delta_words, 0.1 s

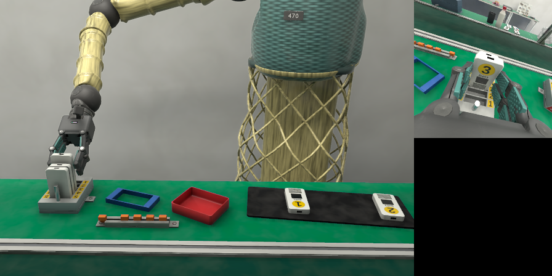R -356 416 850, -1 49 -87, -100 0 1, 51. Base. Camera 1257, 0 37 93, 100 0 0

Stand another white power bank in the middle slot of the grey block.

R right 1 down 16 tipaway 0 close 10 B500500500
